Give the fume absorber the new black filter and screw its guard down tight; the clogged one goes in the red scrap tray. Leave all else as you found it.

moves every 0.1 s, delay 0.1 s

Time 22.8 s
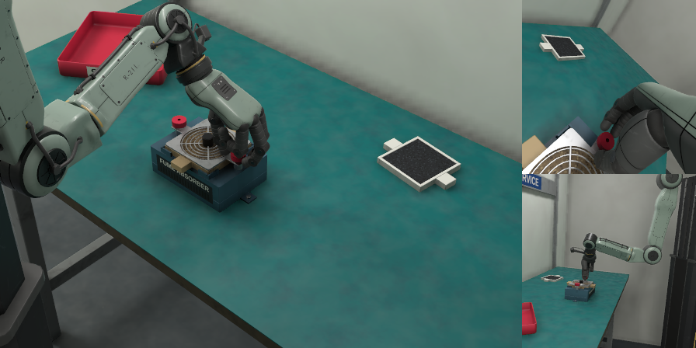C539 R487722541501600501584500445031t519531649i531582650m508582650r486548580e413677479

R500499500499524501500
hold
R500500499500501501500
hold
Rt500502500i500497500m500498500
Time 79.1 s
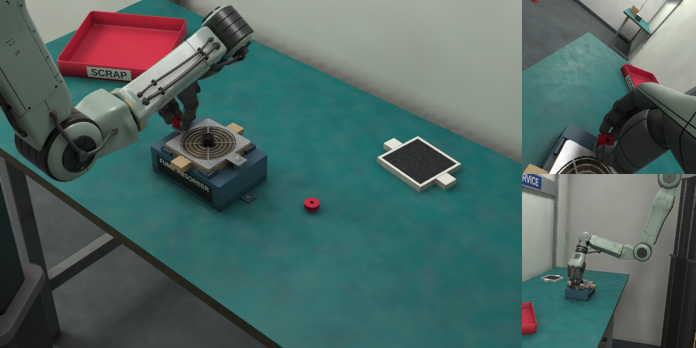C539 R459722567500600500433500574017t520539648i530575649m508575649r486552567e426674488

R500500502499471500500
R500500501499487500500
hold
hold
Rt501522492i498489496m500490496
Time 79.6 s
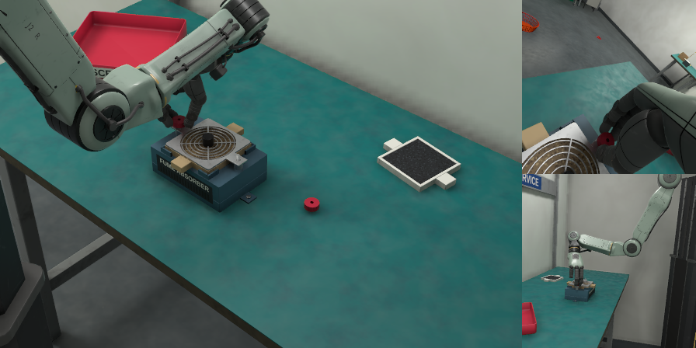C539 R459722567500600501405500532017t520539648i530575649m508575649r486552567e433670498

R500500501500501500500t500505498i500497499m500497499
Rt500499500i500501500m500501500
hold
R500500501499501500500i500501500m500501500
R500500501499502500500t500500499i500501500m500501500
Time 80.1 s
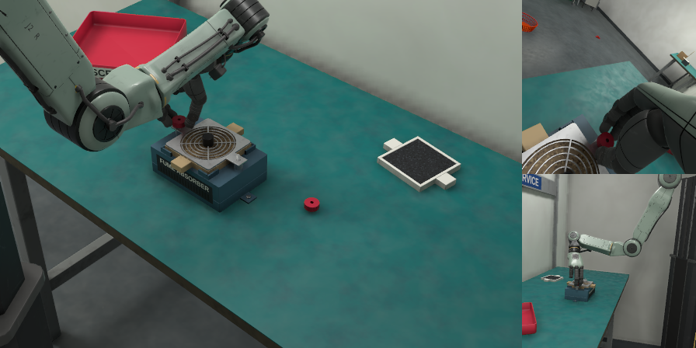C539 R459722567500600501406499533021t520536648i531576650m508576649r486552567e433670498

R500500500500507500500t500498500i500504500m500504500
R500500500500515500500t499495500i500506500m500505500r500498504
R499500499500527500500t499494501m500504500r500497507
R499501499500537500500t499496500i500502500r500497509
R499500499501541500500t500499500r500498508
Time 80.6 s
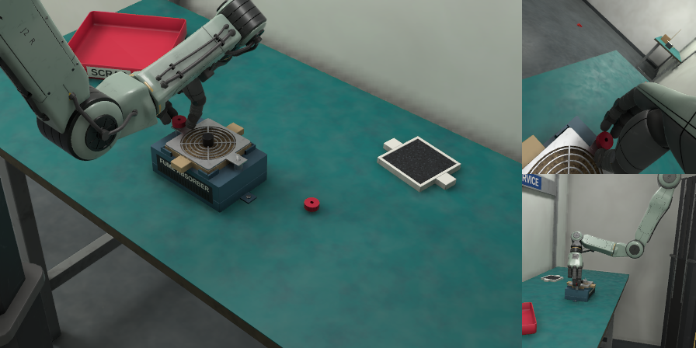C539 R459722567500600499416500555030t520532648i531582650m508581650r487550570e429672492

R499500499501542500500
R499500499500541500500r500500503
R499500500500539500500r500500502
R499500500500536499500
R499500500500534499500
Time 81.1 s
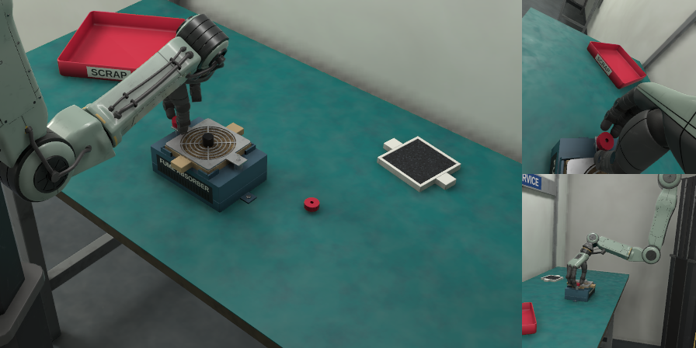C539 R459722567499600499478500598032t519531648i531582650m508582650r487548579e414677476

R499500500501532499500
R499500500501530499500
R499500500500528499500
R499500500500527500500
R500500500500527500500
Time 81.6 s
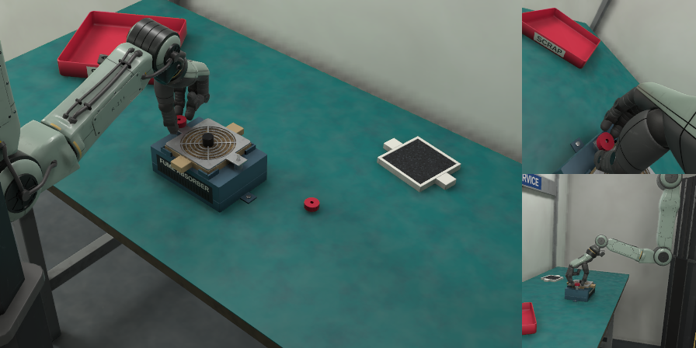C539 R459722567499600500537500593032t519531648i531582650m508582650r487548580e405678466

R500501500500527500500
R499500500500527499500
R499500500499528500500
R500500501499528500500
R500501501500529500500
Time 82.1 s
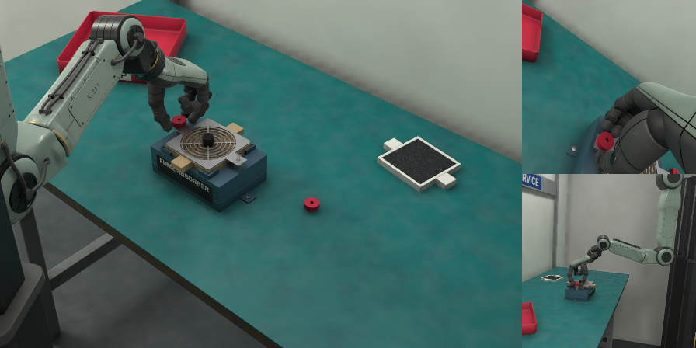C539 R459722567500600500575500566032t519531648i531582650m508582650r487548580e405678466

R500500501500532500500
R499500501499534500500
R500500502499537500500
R500500501499540501500
R500500501499541501500
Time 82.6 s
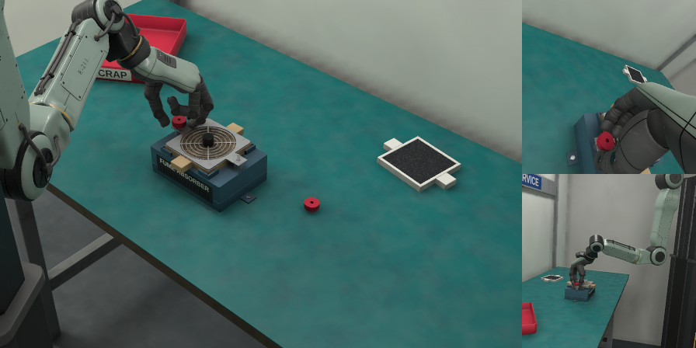C539 R458722567500600501599500512032t519531648i531582650m508582650r487548580e409677478

R500500501499541500500
R500500501499530500500
hold
R500500499500502501500
R500500499500500501500
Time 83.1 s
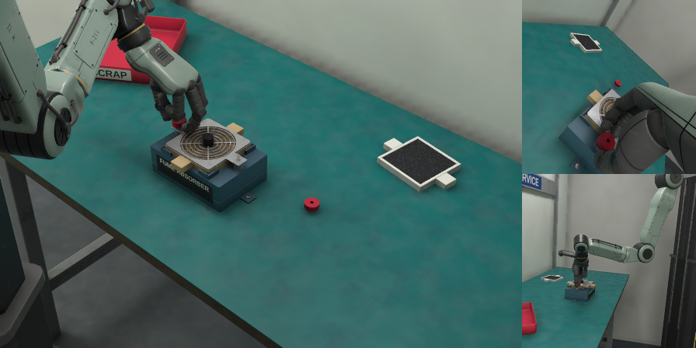C539 R459722568501600500586500449032t519531648i531582650m508582650r487548580e412674495

Rt500499500
Rt500503500i500497500m500496500
R500500500500498500500i500496500
R500500500500494500500i500496500m500496500
R500500499500489500500t500503500i500496500m500496500
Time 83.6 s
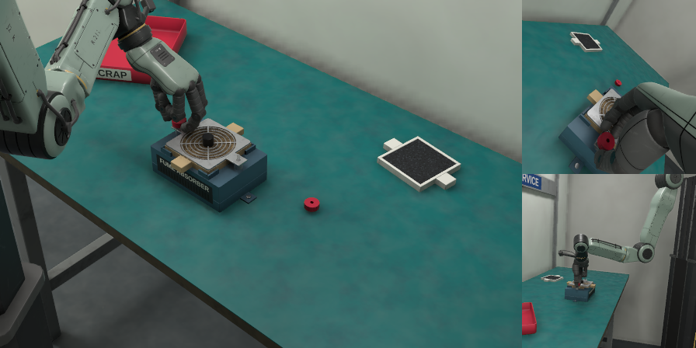C539 R459722567500600500586500450027t520533648i531580650m508579650r487548580e412674495

R500500499500478500500i500496500m500496500
R499500499500466500500t500503500i500496500
R499500499500460500500i500500501m500501500
R500500499501459500500t500507499i499496499m500496499r500500499
R500500500501462500500t502521493i498489496m500489495r500500497
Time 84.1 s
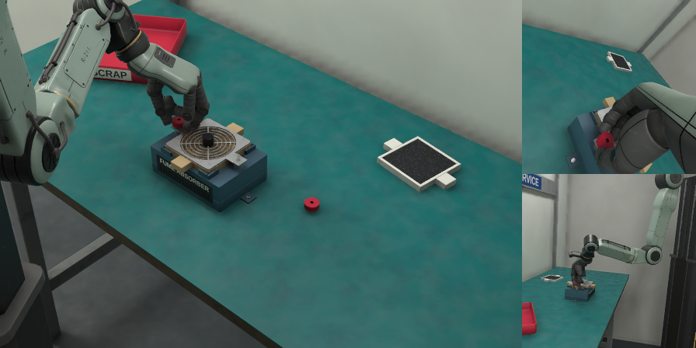C539 R459722567499600499599500488021t520535648i531576650m508575650r487548580e409677481

R500500500501465500500t503533487i497482493m499483492r500500496
R500500500501467500500t503530488i498484494m499485493
R500499500501469500500t502529489i498484495m499485494r500500496
R500499500501471500500
R500499500501472500500t502527490i497485495m500486494r500500497
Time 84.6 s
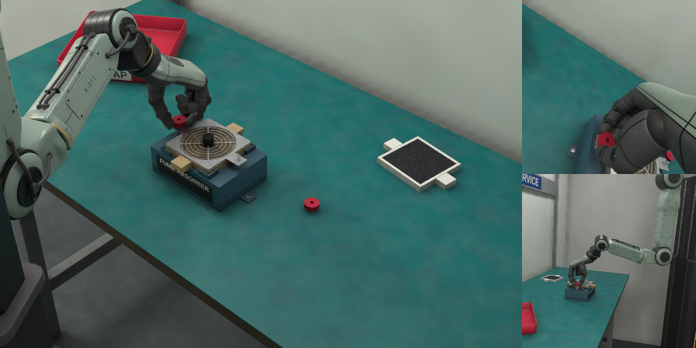C539 R459722567499600499581501559017t520538648i531574650m507574649r487548575e406678467

R500499500501473500500t502524492i497487496m500488495r500501497
R500500500501473500500t501521493i498489496m500489496r500501497
R500500500500473500500t501517495i498490497m500491497r500501497
R500500500500472500500t501516495i499491497m500492497r500501497
R500500500500471500500t501515496
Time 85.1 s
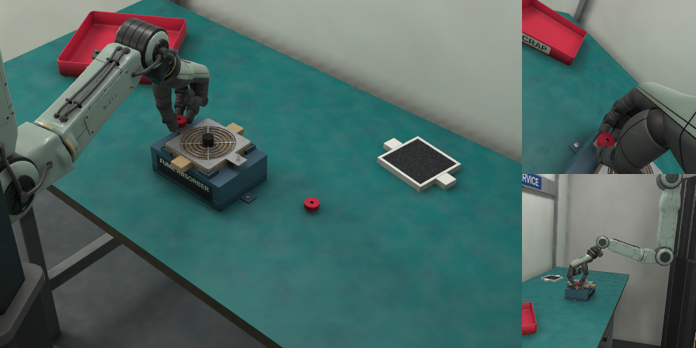C539 R459722567500600500541500591018t520537648i531574650m508574650r487549570e405678466

R500500499500470500500t501514496i499492498m500493497r500501498
R500500499500468501500r500502499
R500500500500466501500
R500500500500463500500
R500500500500460500500
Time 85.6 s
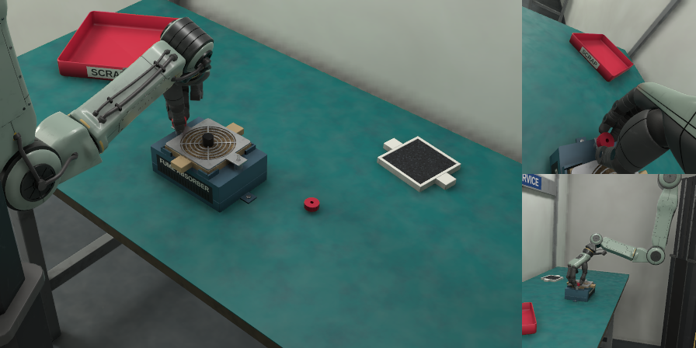C539 R459722567499600500489500599018t520537648i531574650m508574650r487551568e412678475

R501500500499458500500
R501500500499458500500
R501500500500458500500
R500500500500458500500
R500500500499469500500
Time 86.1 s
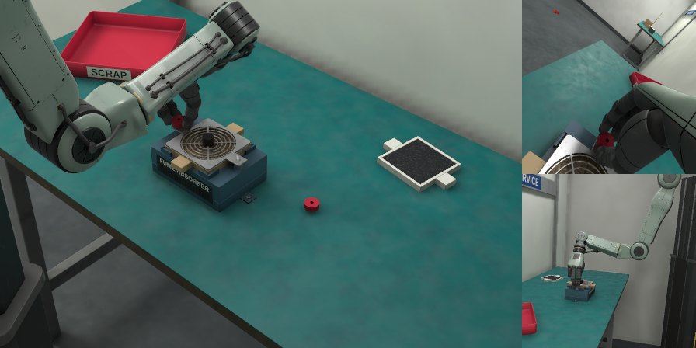C539 R459722567500600501418500557018t520537648i531574650m508574650r487552568e428673491

R500500500499486501500
hold
Rt500509498i499495498m500495498
hold
Rt501510497i499494498
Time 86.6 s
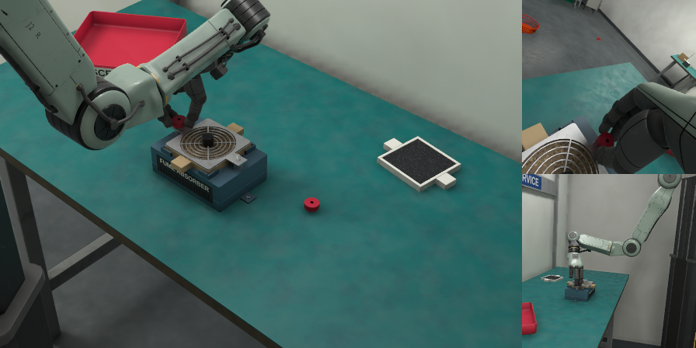C539 R459722567499600500405499532018t520537648i531574650m508574650r487552568e433670498

Rt501508498i499496499m500496499
Rt500502500i500499500m500499500
R500500500500501499500t500499500i500501500m500501500
hold
R500500500500503500500t500499500i500501500m500501500
R501500500500508500500t500499500i500501500m500501500
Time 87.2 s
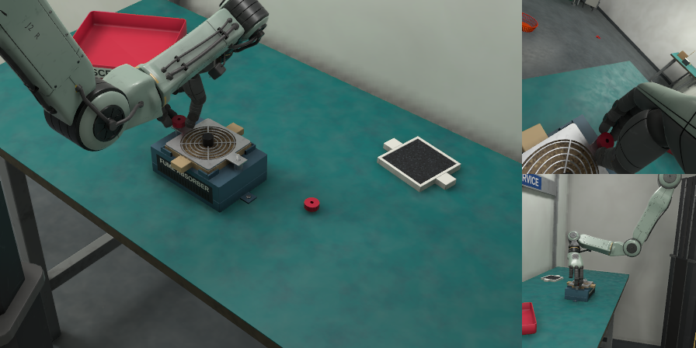C539 R459722567500600500406500533022t519535649i531576650m508575650r487552568e433670498

R501500500500516500500t500497500i500504500m500504500
R500500499500528500500t500495500i500507500m500506500r500498504
R499500499500538500500t500497500i499506500r500497507
R498500499500541500500i499503500r500497508
R499500499501542500500i499500500r500499507
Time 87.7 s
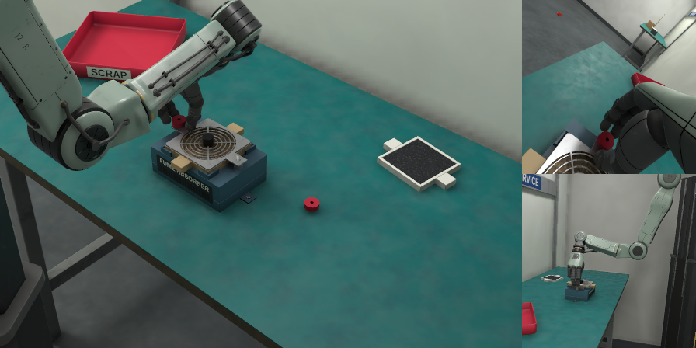C539 R459722567499600499427500568032t519531649i531582650m508581650r487550571e426674489

R500500500501541500500i500499500r500500505
R499500500500538499500
R499500500500536499500r500500502
R499500500500534499500
R499500500500532499500
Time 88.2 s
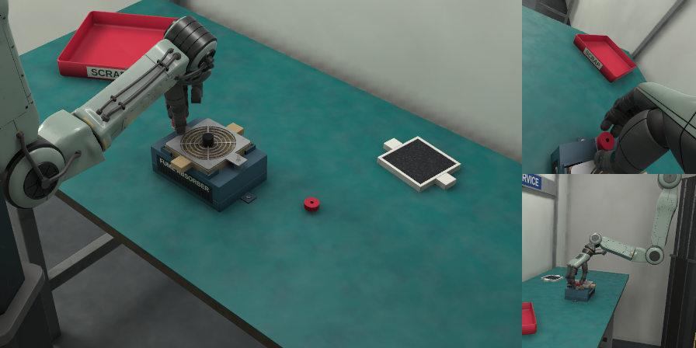C539 R459722567499600499486501599032t519531649i531582650m508582650r487549579e411678473

R499500500501529499500
R500500501501527499500
R500500501500527500500
R499500501500527500500
R499500500500527500500
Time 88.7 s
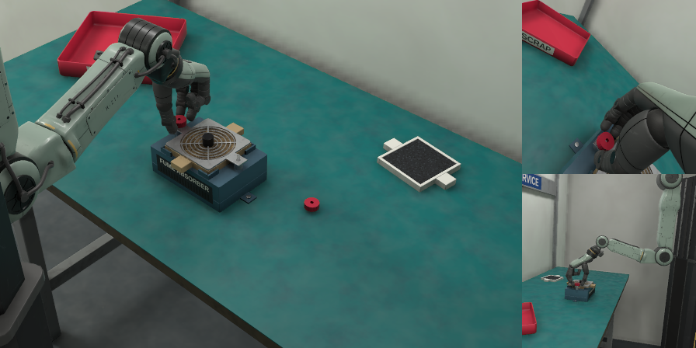C539 R459722567499600500547500588032t519531649i531582650m508582650r487549579e405678466

R499500500500527500500
R500500500500528500500
R500500501499529500500
R500500501499530500500
R500500501499532500500
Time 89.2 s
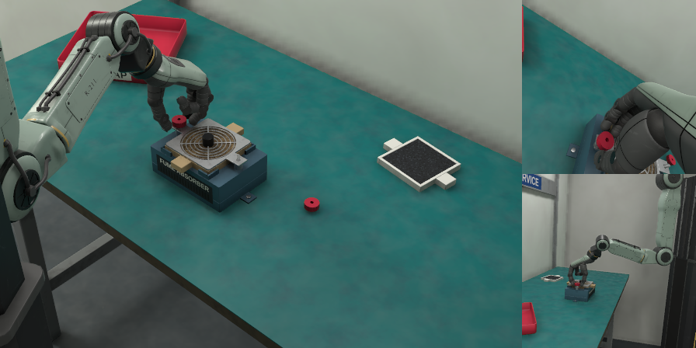C539 R459722567499600500585501552032t519531649i531582650m508582650r487549579e406678467

R499501501499534500500
R499500501500537500500
R500500501499540500500
R500500501499542501500
R500500502499541501500
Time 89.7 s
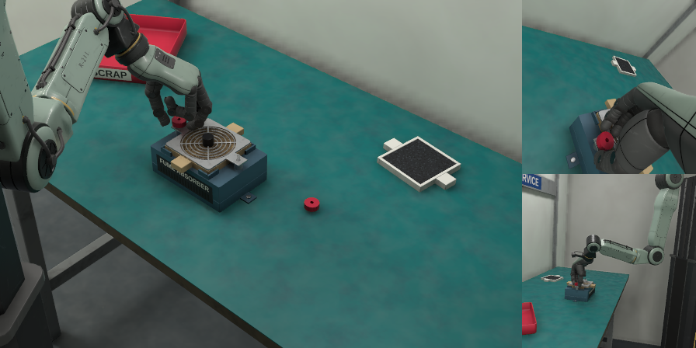C539 R459722567500600501599500487032t519531649i531582650m508582650r487549579e410677483

R500500501499528501500
hold
R500500499499502501500
hold
Ri500498500m500498500
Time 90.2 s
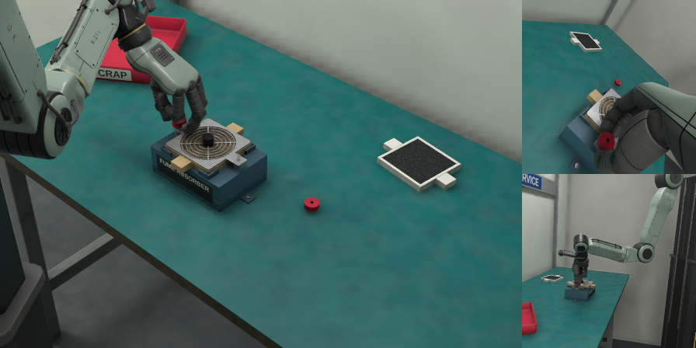C539 R458722567500600500586500448032t519531649i531582650m508582650r487549579e412674496

R500500501500499500500t500504500i500495500m500495500
R500500501500497500500i500494500m500494500
R500500499500493500500t500504500i500494500m500494500
R500500499500489500500t500504500i500496500m500499500
R500500499500477500500t500504500i500499499
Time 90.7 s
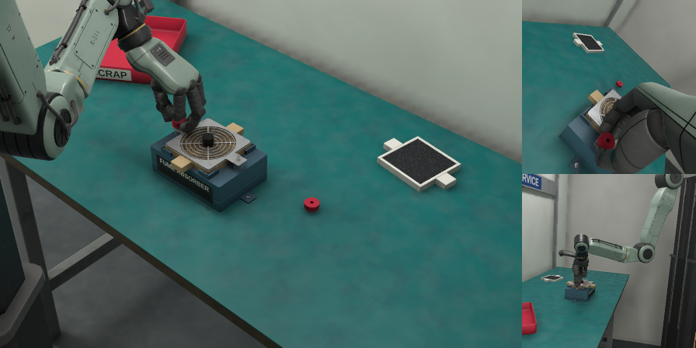C539 R459722567500600500587500451024t519534649i531577650m508578650r487549579e412674494

R499500499500465500500t500502499i500497499m500497499
R499500499501460500500t501514496i499491497m500491497r500500498
R500500499501459500500t502525491i498485495m499485494r500500496
R500500499501462500500t502528490i497483495m499485494
R500500499501465500500r500500496
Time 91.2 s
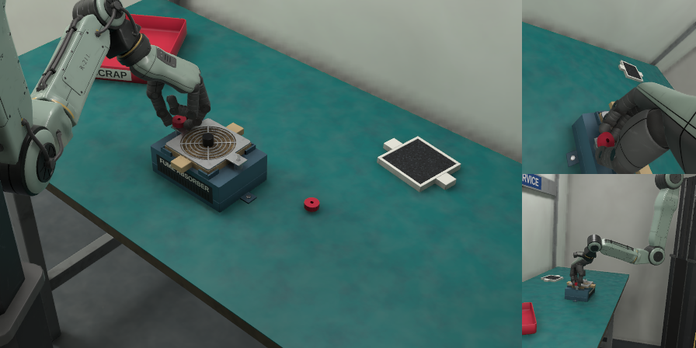C539 R459722567499600499599501513018t520537648i531574650m508574650r487549578e409678477

R500499499501467500500t502526490i497485495r500500497
R500500499501469500500t501524491i498486495m500488495r500500497
R500500499501471500500t501521493i498488496m500490496r500501497
R500499499501472500500t500519494i498489496m500491496r500501497
R500500499501472500500t500517495i498490497r500501497
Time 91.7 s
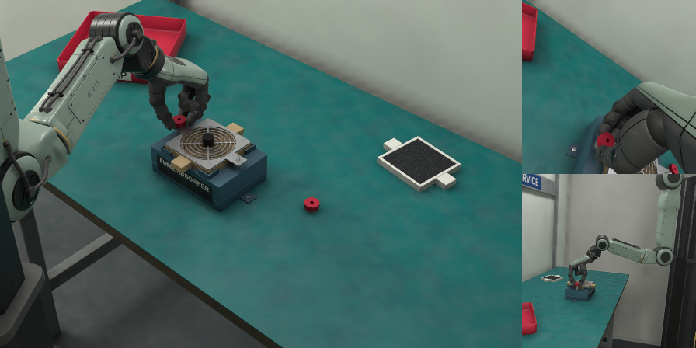C539 R459722567499600499577501564017t520537648i531574650m508574650r487549573e405678466

R500500499501473500500t500515496m500492497r500501497
R500500499500473500500t500514496i499491497m500493497
R500500499500472500500r500501498
R501500499500471501500t500513496i499492497r500501499
R501500499500470501500t500514496
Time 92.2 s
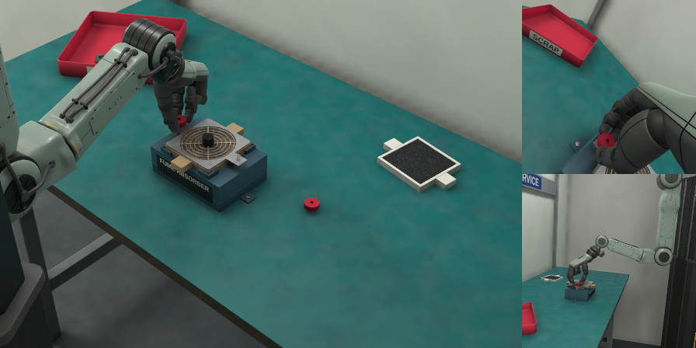C539 R459722567500600500530500595018t520537648i531574650m508574650r487551568e405678467

R501500499500467501500
R501500500500465501500t501518495i498490497m500491496
R501500500500463500500t501519494i498489497m500490496
R501500500500460500500
R501500500499458501500
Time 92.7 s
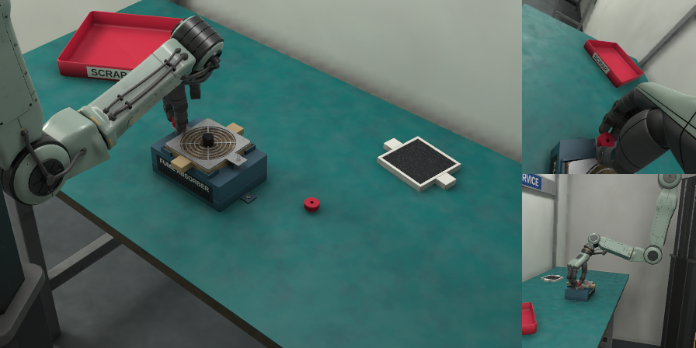C539 R459722567500600500468500595018t520537648i531574650m508574650r487551568e415677477

R501500500499457501500t501518494
R501500500499457501500t501517495i498490497m499491497
R501500500499457501500
R501500501499470501500
R501500501499487501500t501516495i498490497
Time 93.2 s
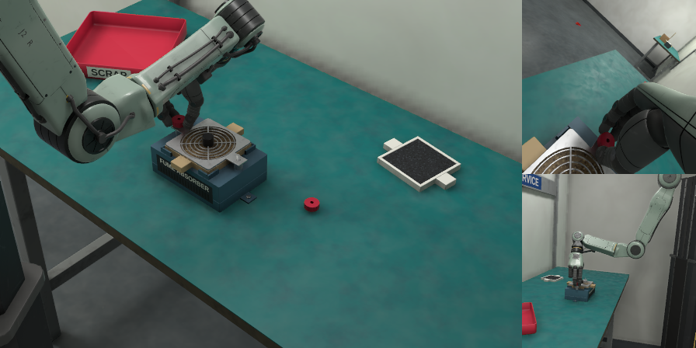C539 R459722567500600500410500543018t520537648i531574650m508574650r487551568e431671495

R500500500500497500500m500492497
R500500500t500515496i498491497
Rm500493497
Rt500514496i499492497
Rt500506498i500496499m500497499
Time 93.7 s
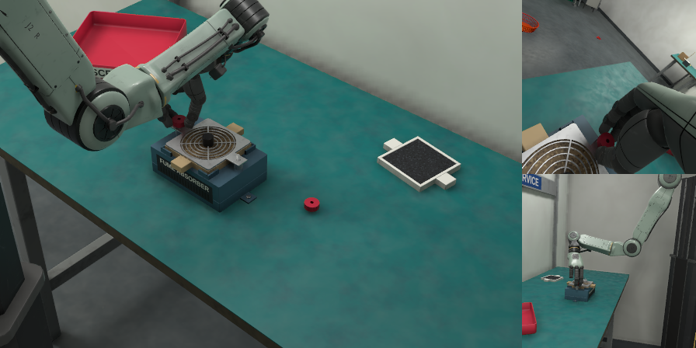C539 R459722567499600500405499532018t520537648i531574650m508574650r487551568e433670498

R501500500500501500500t500500499i500500501m500501500
Rt500499500i500501500
R500500500500501500500m500501500
R500500500500506500500t500499500i500501499
R500500500500512500500t500498500i499502500m500502500
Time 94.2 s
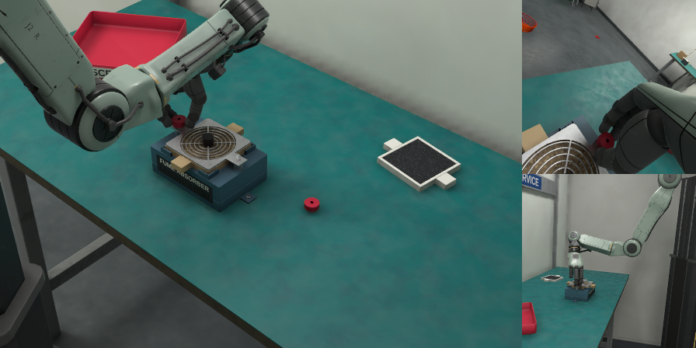C539 R459722567499600500406499535022t520535648i531575650m508576650r487551568e433670498

R500500500500523500500t500495500i499506500m500506500r500499502
R500500499499535500500i499507500r500498506
R499500499500541500500t500498501r500499506
R499500499500542500500i500501500r500499507
R499500499500541499500r500499506
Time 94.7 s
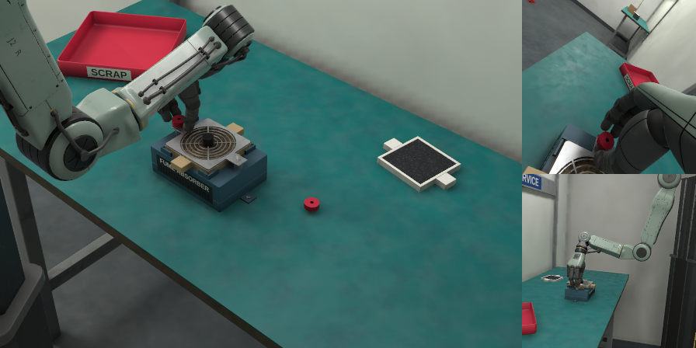C539 R459722567499600499440500580033t520530649i530583650m508582650r487550573e424675486

R499500500501539499500r500499505
R499500500501537499500
R499500500500534500500
R499500500500532500500r500500501
R499501500500530499500
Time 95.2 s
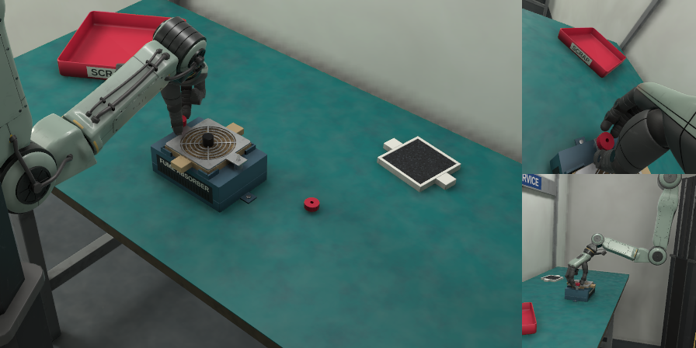C539 R459722567499600500500500600032t520531649i530582650m508582650r487549579e410678472

R499501500500528499500
R500500500500527499500
R500500500500527499500
R499500500500527500500
R499500501500527500500
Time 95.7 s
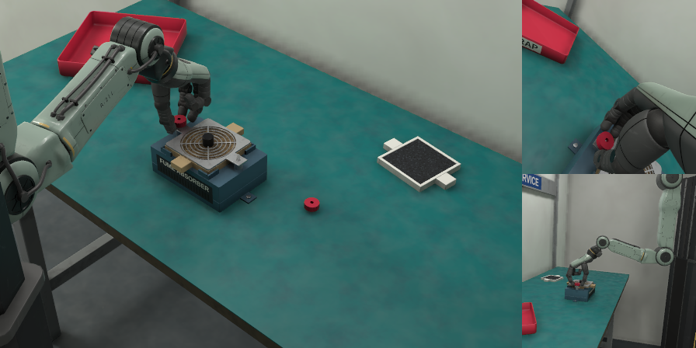C539 R459722567499600500552501585032t520531649i530582650m508582650r487549580e405678465

R499500501500528500500
R499500501500529500500
R500501500499529500500
R500500501499531500500
R500500501500533500500
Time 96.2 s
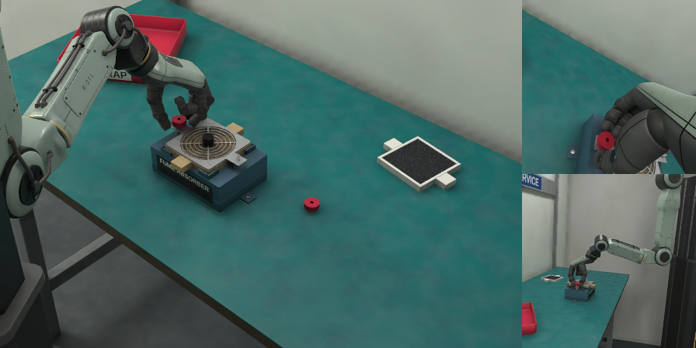C539 R459722567499600500591501541032t520531649i530582650m508582650r487549580e406678468

R500500501500536500500
R500501501499539500500
R500500502499541501500
R500500502499542501500
R500500501498534501500
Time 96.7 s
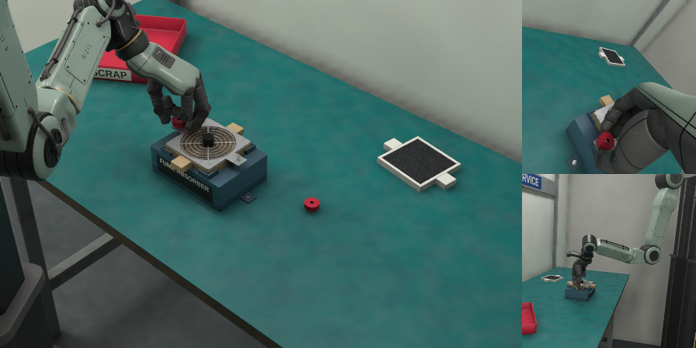C539 R459722567500600501595500470032t520531649i530582650m508582650r487549580e410676486

R500500500498517501500
hold
hold
R499499500500500500500
hold
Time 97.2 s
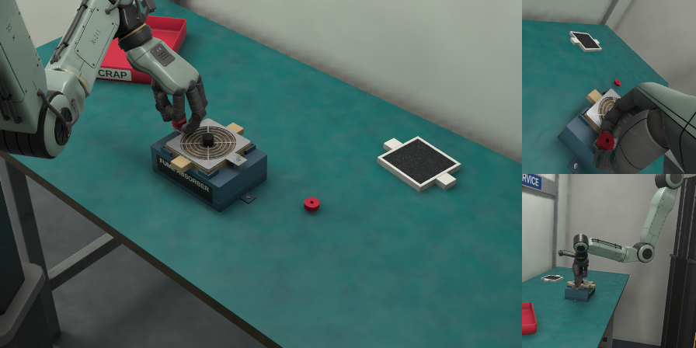C539 R459722567500600500586500449032t520531649i530582650m508582650r487549580e412674496

hold
hold
R501500499500499500500t500503500i500498500m501498500
R500500499500497500500t500506500i500495500m501494500
R500500500500493500500t500506500i500495500
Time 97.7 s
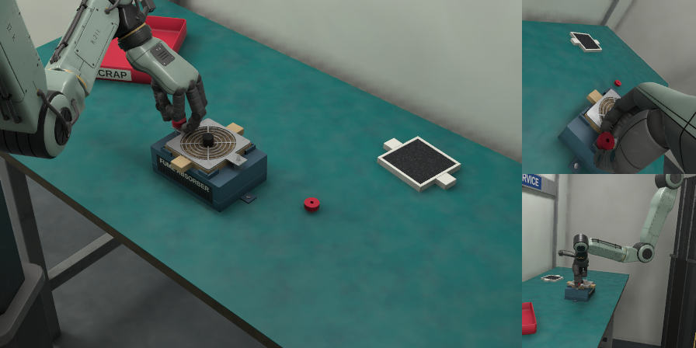C539 R459722567500600500586500450030t520532649i530581650m508581650r487549580e412674496

R500500500501487500500t500506500i500495500m500494500
R500500500501474500500t500507498i500497499m499497498
R500501499500463500500t501519494i499492497m499491496r500500497
R500500499500460500500t502527490i498488496m499487494r500500496
R500500499501460500500t501524491i499490496m500489495
